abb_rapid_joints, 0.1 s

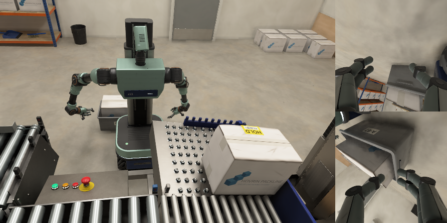R joints -61 40 58 85 -70 28, -279 -442 253, -59 55 -59, -12 -78 -61, 26, tips 0 -23 145, 12 21 146, -12 21 146. L joints -55 20 47 -107 49 -90, -331 316 153, -48 -47 -74, 83 -52 -21, 79, tips 0 49 145, 12 -47 147, -12 -47 147. Torso joints 276. Camera 1452 -63 1613, -77 15 -62, 14 99 7
T_ROB_R: MoveAbsJ [-61.5,40.4,57.8,84.7,-70.4,27.6], vmax, fine, tool0;
T_ROB_R: g_MoveTo 26.3;
T_ROB_R: Set_thumb [0.0,-22.6,145.3];
T_ROB_R: Set_index [11.5,21.0,146.2];
T_ROB_R: Set_middle [-11.5,20.6,146.1];
T_ROB_L: MoveAbsJ [-54.7,19.8,47.3,-107.5,49.3,-89.7], vmax, fine, tool0;
T_ROB_L: g_MoveTo 78.8;
T_ROB_L: Set_thumb [0.0,48.8,145.2];
T_ROB_L: Set_index [11.5,-47.1,146.5];
T_ROB_L: Set_middle [-11.5,-47.2,146.7];
Set_torso [276.1];

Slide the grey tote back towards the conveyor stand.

T_ROB_R: MoveAbsJ [-61.6,40.9,60.6,84.1,-71.5,21.3], vmax, fine, tool0;
T_ROB_R: g_MoveTo 26.2;
T_ROB_R: Set_thumb [0.0,-22.6,145.2];
T_ROB_R: Set_index [11.5,21.3,146.3];
T_ROB_R: Set_middle [-11.5,20.9,146.2];
T_ROB_L: MoveAbsJ [-53.4,22.3,48.6,-108.4,50.2,-90.5], vmax, fine, tool0;
T_ROB_L: g_MoveTo 79.4;
T_ROB_L: Set_thumb [0.0,48.8,145.1];
T_ROB_L: Set_index [11.5,-47.2,146.5];
T_ROB_L: Set_middle [-11.5,-47.1,146.7];
